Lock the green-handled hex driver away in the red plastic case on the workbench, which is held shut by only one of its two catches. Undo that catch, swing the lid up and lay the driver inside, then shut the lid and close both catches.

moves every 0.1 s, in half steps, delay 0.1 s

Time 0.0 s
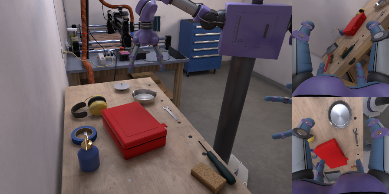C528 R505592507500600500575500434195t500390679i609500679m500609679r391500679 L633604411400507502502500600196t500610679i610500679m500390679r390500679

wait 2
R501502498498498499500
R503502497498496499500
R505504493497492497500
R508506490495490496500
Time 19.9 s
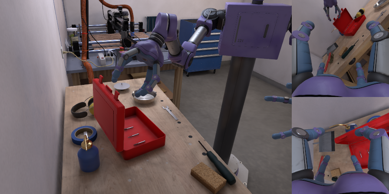C528 R493581417451569447544572554128t500424679i570500679m500571679r429500679 L633604411400507502502500600196t500610679i610500679m500390679r390500679

R573558452516490487500t500511500i488500500m500488500r512500500
R569562451516490487500t500512500i488500500m500488500r512500500
R570562454516490487500t500512500i488500500m500488500r512500500
R574562457514490486500t500512500i488500500m500487500r512500500
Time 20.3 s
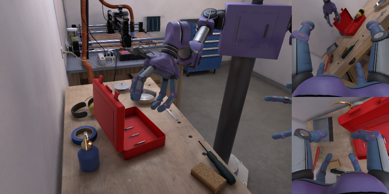C528 R509594407462580453546560565102t500435679i556500679m500557679r444500679 L633604411400507502502500600196t500610679i610500679m500390679r390500679

R576560462514492486500t500512500i495500500m500494500r505500500
R579558470516492485500t500512500i495500500m500495500r505500500
R586554476516492487500t500503499i494500498m500494498r506500498
R589552484514492486500t500509497i481500494m500481494r519500494
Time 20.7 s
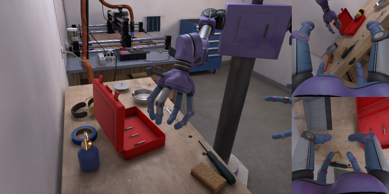C528 R526607399473588461548547574076t500451679i547500679m500547679r453500679 L633604411400507502502500600196t500610679i610500679m500390679r390500679

R591552489514492486500t500503500i495500499m500495499r504500499
R590550493513494488500t500511497i489500496m500489496r510500496
R590552499515494488500t500498501i507500502m500506502r494500502
R588556503515494488500t500498502i509500503m500509503r492500503
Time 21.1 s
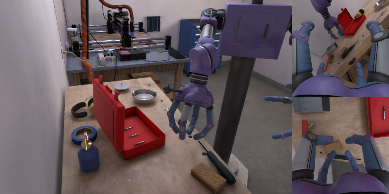C528 R548620396485594470547534581054t500460676i533500675m500534675r466500675 L633604411400507502502500600196t500610679i610500679m500390679r390500679

R586560504512496490500r490500504
R585564508510496489500t500499501
R583566512510496489500
R574562512510496491500
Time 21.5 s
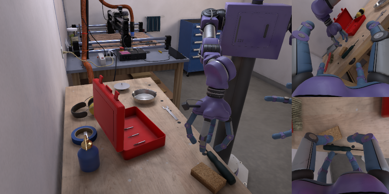C528 R564631398492597478547524585068t500456679i543500679m500543679r457500679 L633604411400507502502500600196t500610679i610500679m500390679r390500679

R546540508507498494500
R516514502
hold
R500500500
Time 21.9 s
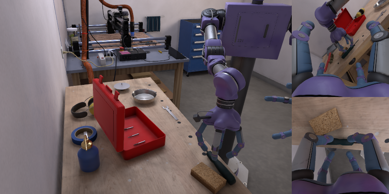C528 R575640399496598482546518587068t500456679i544500679m500544679r456500679 L633604411400507502502500600196t500610679i610500679m500390679r390500679

R500504500
R503518499
R503534497502500501500
R502540494
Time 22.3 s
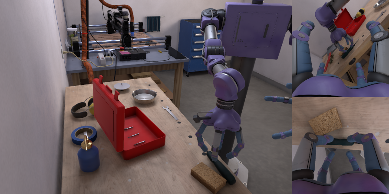C528 R575643399497598482546517587068t500456679i544500679m500544679r456500679 L633604411400507502502500600196t500610679i610500679m500390679r390500679

R500536494t500506500i494500500m500494500r506500500
R498530493t500512500i488500500m500488500r512500500
R500524496t500512500i488500500m500487500r512500500
R499512497t500512500i487500500m500487500r513500500
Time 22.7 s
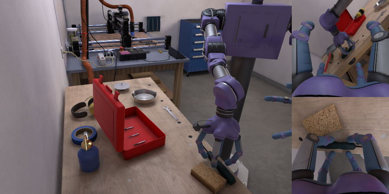C528 R575649398496599483546516587058t500462679i539500679m500539679r461500679 L633604411400507502502500600196t500610679i610500679m500390679r390500679

Rt500501499i497500498m500497498r503500498
Rt500505496i493500495m500493495r509499494
R500502500t500510494i486500492m500486492r516498491
Rt500512494i484501492m500483492r519498491
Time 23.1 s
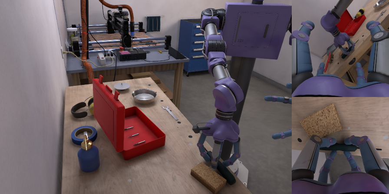C528 R575651398496598483546517587043t500468678i531500678m500531678r467501678 L633604411400507502502500600196t500610679i610500679m500390679r390500679

Rm501486493
Ri488503494r517496492
Rr517495492
Ri488504495m503488494r517494492
hold
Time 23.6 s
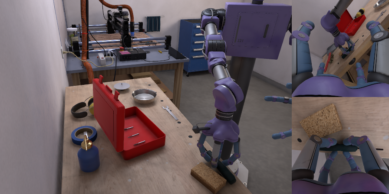C528 R575651398496598483546517587038t500470677i527498676m499527676r469502677 L633604411400507502502500600196t500610679i610500679m500390679r390500679

R500494500
R500468500
R500438500i489505495r517492492
R499410502
R494398504
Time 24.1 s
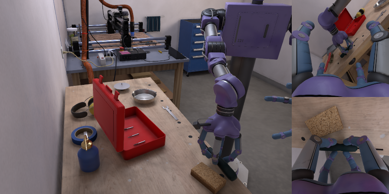C528 R575644398496598483546517587038t500470677i527498676m498527676r469502677 L633604411400507502502500600196t500610679i610500679m500390679r390500679

R473404516500498500500
R450422533499494502500t500511495i489506495m504489495r517491492
R425456547501492503500
R412484555501492503500
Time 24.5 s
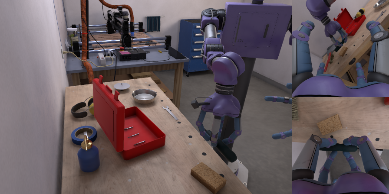C528 R570625401496598482544518588038t500470677i527498676m498527676r469502677 L633604411400507502502500600196t500610679i610500679m500390679r390500679

R403502560500492504500r517490492
R405508561499492504500
R406508559499494504500
R406506559499494504500i489507495m505489495r518489491
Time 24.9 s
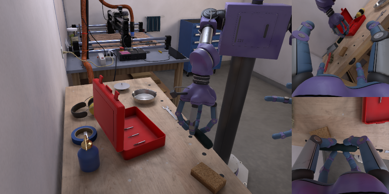C528 R551623413494598480539520590038t500470677i527499676m498528676r469502677 L633604411400507502502500600196t500610679i610500679m500390679r390500679

R406504559499492504500
R406506559500492504500
R406506559500492504500
R406506559499492504500t499511494m506489495r517488491
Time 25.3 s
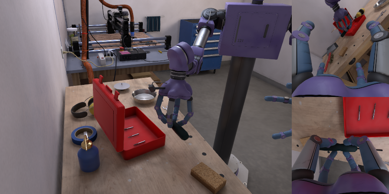C528 R531625426492597479533523592038t500470677i527499676m498528676r469501677 L633604411400507502502500600196t500610679i610500679m500390679r390500679

R406504559499492504500
R406508557499494504500
R411514550499494504500
R420524539499494502500
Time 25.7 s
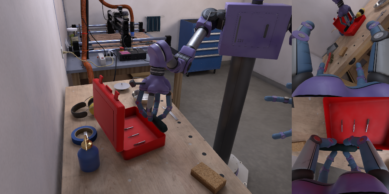C528 R511626438491597477527524593038t500470677i527499676m498528676r469501677 L633604411400507502502500600196t500610679i610500679m500390679r390500679

R439540516499496502500
R460550498t499512495i490508495m507489495
R481534493
R495512496
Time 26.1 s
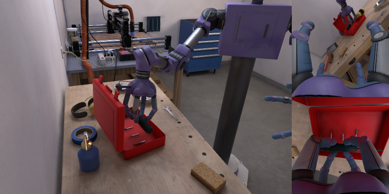C528 R497634443491597477524525594038t500470677i527499676m498528677r469501677 L633604411400507502502500600196t500610679i610500679m500390679r390500679

hold
Rt499511494
hold
Rt499511494i490508495m508489495
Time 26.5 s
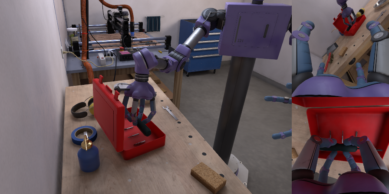C528 R496635442490597477524525594038t500470677i527499676m498528677r469501677 L633604411400507502502500600196t500610679i610500679m500390679r390500679

R497512497t499511494
R489534494t499511494
R486550491500502500500t499511495
R486552493t499511495i490509495
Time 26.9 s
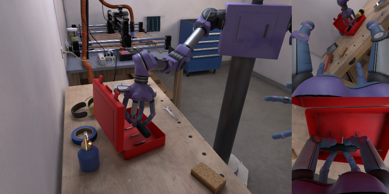C528 R495639442490597477524525594038t500470677i527499676m498528677r469501677 L633604411400507502502500600196t500610679i610500679m500390679r390500679

R489542494t499512495
R493530495t499512494
R497518497t499506497i495504498m504494498r509496496
Rt500499500i500499500m500499500r501500500
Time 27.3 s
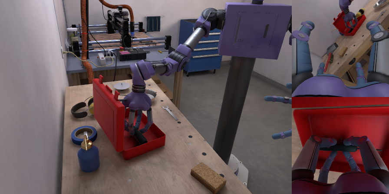C528 R493648440490597477525525594038t500470677i527499676m498528677r469501677 L633604411400507502502500600196t500610679i610500679m500390679r390500679

Rt500497500i502500500m500502500r498500500
Rt500496500i504501500m500504500r496499500
Rt500489500i513502500m501513500r489498500
Rt500487501i515501501m502516501r487498501
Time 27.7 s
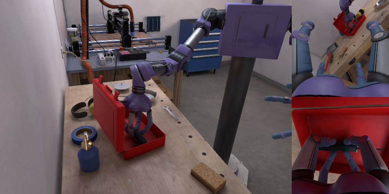C528 R493649440490597477525525593044t500467677i530499677m498530677r467502677 L633604411400507502502500600196t500610679i610500679m500390679r390500679

Rt500491501i512501502m502512501r491499501
Rt500497501m501505501
Ri502500501
Rm500500501
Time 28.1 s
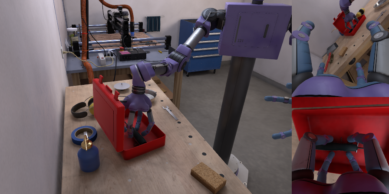C528 R493649440490597477525525593070t500455678i544500678m500544678r456500678 L633604411400507502502500600196t500610679i610500679m500390679r390500679

hold
hold
R504472501
R507442505499500504500
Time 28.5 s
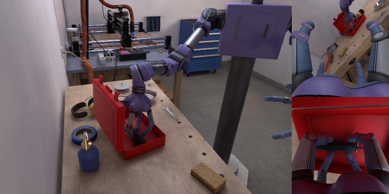C528 R493648440490597477525525594069t500456678i544500678m500544679r456500678 L633604411400507502502500600196t500610679i610500679m500390679r390500679

R511416506497500514500
R514408507497502520500
R509400503495504524500
R499400497495504526500
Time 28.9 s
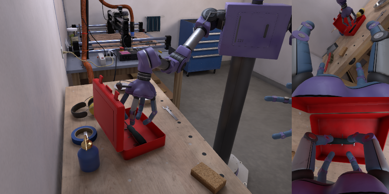C528 R495630442479594474523530593069t500456678i544500678m500544679r456500678 L633604411400507502502500600196t500610679i610500679m500390679r390500679

R490400492497502526500
R487400489497502526500
R485400488494504528500
R481404487495504526500
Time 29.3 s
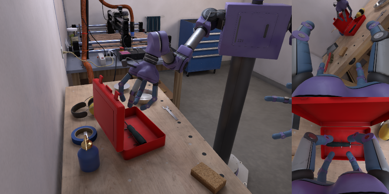C528 R492609440461587471518538591069t500456678i544500678m500544679r456500678 L633604411400507502502500600196t500610679i610500679m500390679r390500679

R469408480496502522500
R455418473498502516500
R440436465
R434456461499500504500
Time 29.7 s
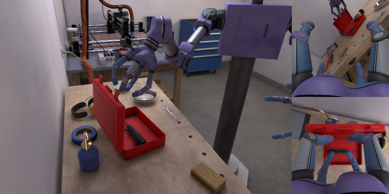C528 R484590435449581471514542590069t500456678i544500678m500544679r456500678 L633604411400507502502500600196t500610679i610500679m500390679r390500679

R442490468
R460518477
R479536488
R493538495
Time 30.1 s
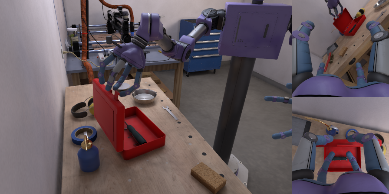C528 R473588429448580470514542590069t500456678i544500678m500544679r456500678 L633604411400507502502500600196t500610679i610500679m500390679r390500679

R500528500
hold
R500502500
hold
hold
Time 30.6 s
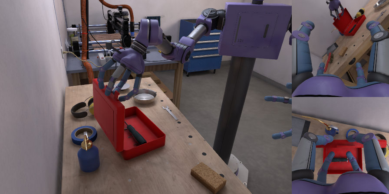C528 R473593429448580470514543589069t500456678i544500678m500544679r456500678 L633604411400507502502500600196t500610679i610500679m500390679r390500679

hold
R523502513
R547504528
R565506539
R570512541
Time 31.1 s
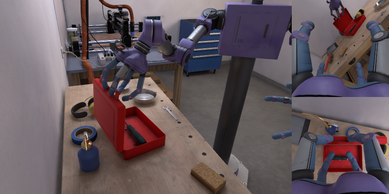C528 R478593432448580470513543589069t500456678i545499679m500544679r456500678 L633604411400507502502500600196t500610679i610500679m500390679r390500679

R574522542499500502500
R574530542497500508500
R572538542494500511500
R566546539493500512500
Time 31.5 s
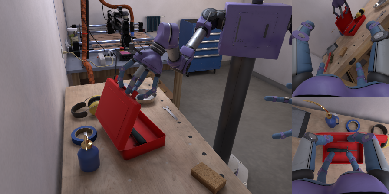C528 R493597440445577468512545589069t500456678i545500679m500544679r456500678 L633604411400507502502500600196t500610679i610500679m500390679r390500679

R558558534493500514500
R551570529493502514500
R542576524493502514500
R535580519493500512500
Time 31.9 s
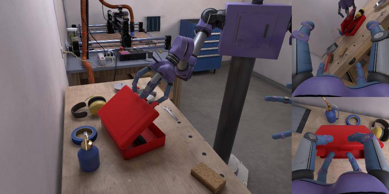C528 R505608448438569464507551586070t500456678i545500679m499545679r456500678 L633604411400507502502500600196t500610679i610500679m500390679r390500679

R530580517494500511500
R525578513494500511500m501500499
R516568510495500509500
R511556506495498507500
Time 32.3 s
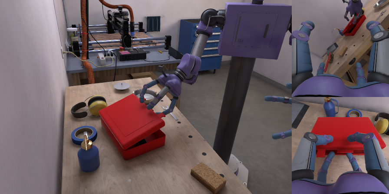C528 R512625451432562461503556583070t500456678i545500679m499545679r456500678 L633604411400507502502500600196t500610679i610500679m500390679r390500679

R505540504498498506500
R504528501499500504500m502499500
R502518501
R500512500499500502500m502498500
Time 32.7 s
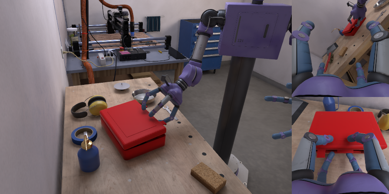C528 R513634452429558459500558582071t500456678i545500679m500546679r455500678 L633604411400507502502500600196t500610679i610500679m500390679r390500679

R500508500499500502500
R500506500
R500506500
R500506500
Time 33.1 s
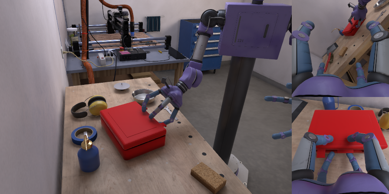C528 R513636452429557459500558581070t500456678i545500679m501545679r455500678 L633604411400507502502500600196t500610679i610500679m500390679r390500679

R500506500499500502500m500498500
R500504500
R500506500
R502504501
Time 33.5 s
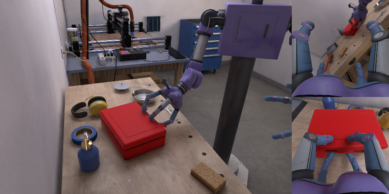C528 R513637452428556459499558581069t500456678i545500679m501544679r455500678 L633604411400507502502500600196t500610679i610500679m500390679r390500679

R516496508502500494500
R529482515504504489500t500497500i503500500m500504500r497500500
R526466512509508480500
R515458501514510473500
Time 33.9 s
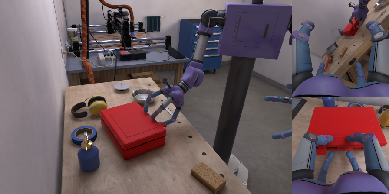C528 R516636454430560460502557582069t500455678i545500679m501544679r455500678 L633604411400507502502500600196t500610679i610500679m500390679r390500679

R505458491516510468500m499502500
R501466485516510468500
R496476477516510468500
R490486469516512468500
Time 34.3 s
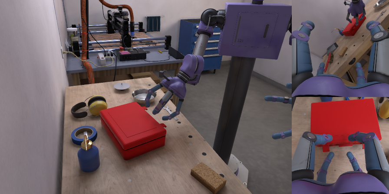C528 R519629453442576471519547586075t500453678i547500679m500548679r453500678 L633604411400507502502500600196t500610679i610500679m500390679r390500679

R489496460516512468500
R487502459514510469500
R493502474509506480500
R496500492503502492500
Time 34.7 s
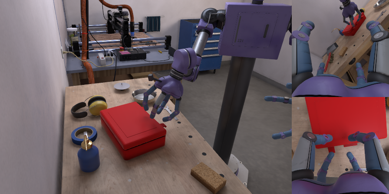C528 R518628446460590485535530589076t500453678i547500679m500548679r453500678 L633604411400507502502500600196t500610679i610500679m500390679r390500679

hold
hold
R497512497501500498500
R495524496502500494500
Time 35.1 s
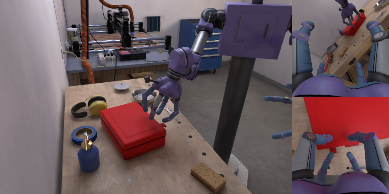C528 R517629445463592487537528589076t500453678i547500679m500548679r453500678 L633604411400507502502500600196t500610679i610500679m500390679r390500679

R496528499
R498526499t500497500i503500500m500502500r497500500
R502532501499498502500
R503542503499498504500
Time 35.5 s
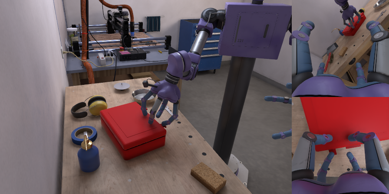C528 R517633444465593487538526589077t500452678i548500679m500548679r453500678 L633604411400507502502500600196t500610679i610500679m500390679r390500679

R507550505498500506500r496499501
R508558503498500506500i502502502r497499501
R506562502497498509500t500503500i499503501m500496499r503499500
R502564501495498513500t500509498i491504499m500488496r512499497
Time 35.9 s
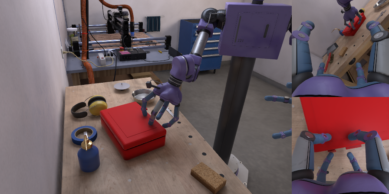C528 R517636445458589484536532588082t500448678i550496677m500550679r449500679 L634604412400507502502500600196t500610679i610500679m500390679r390500679

R501564498497496514500t500515496i482505496m500480493r521500493
R499562497500496513500t500519495i476506495m500479493r524498492
R497562497501496509500i477506495m500487496
R496560499502496507500t500516496i479506496m500496499r514493496
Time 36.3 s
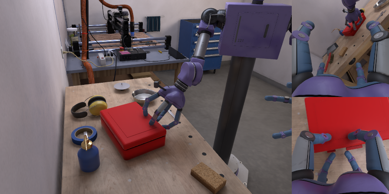C528 R517638445443579478529545584064t500448678i551494676m500532673r457507675 L634604412400507502502500600196t500610679i610500679m500390679r390500679

R494560498502498505500t500514497i482506497m501504502r509491499
R492560497504498506500t500511498i487507499m501510504r502491502
R491558497506498502500t500507499i492508500m502512505r496491504
R492556497507498498500t500507499i494509500m501510504r494491504
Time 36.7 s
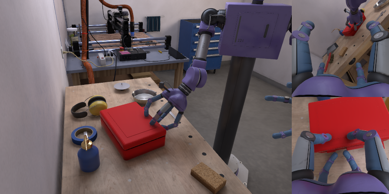C528 R517639445434571475524552582063t500448679i550491677m499531673r464509673 L634604412400507502502500600196t500610679i610500679m500390679r390500679

Rt500507499i495510500m501507502r493491504
R492552497t500506499i497510501m500506502r492491505
hold
Rt500508498i496511500m500501500r495492503
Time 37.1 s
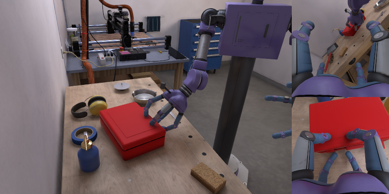C528 R517639445432568473522554581076t500445679i550489677m500541677r461508674 L634604412400507502502500600196t500610679i610500679m500390679r390500679

R494548498510498489500t500510498i494509500m500498499r498493502
R496538499515498478500t500508499i496509501m500501500r495493502
R496524499521498467500t500503499i501509502m500508501r490493503
R497510497522498463500t500501500i505509502m500513502r487496502
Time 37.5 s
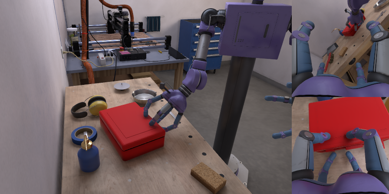C528 R517639445434570474523552582078t500444679i550488676m500542677r457505677 L634604412400507502502500600196t500610679i610500679m500390679r390500679

R498498499519498466500t500499500i506509502m500512501r490498501
R498480499513500475500i507510502
R498464506511498483500t500505500i498510501m500495500r504499500
R492450527509488486500t500505500m500495500r504500500
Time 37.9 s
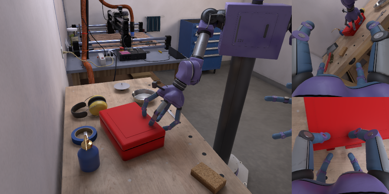C528 R517637445449584480531539586092t500444679i556495678m500555679r445500679 L633604411400507502502500600196t500610679i610500679m500390679r390500679

R482450555507476488500t500505500i495501500r504500500
R467466573506470489500t500505500i495500500m500497500r504500500
R455486577506468489500t500501500i499499500m500499500r501500500
R445502574506468489500t500510497i485500496m500485496r515500496
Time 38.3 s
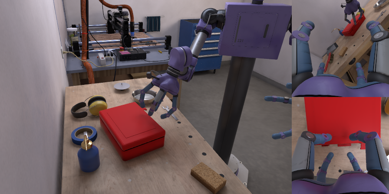C528 R514628455459588478521533592080t500450679i551500679m500550679r450500679 L633604411400507502502500600196t500610679i610500679m500390679r390500679

R443506567506470489500t500501500i498500500m500499500r501500500
R463504542505480493500t500507499i491500498m500491498r509500498
Rt500496502i505500502m500506502r494500502
R499502502t500497501
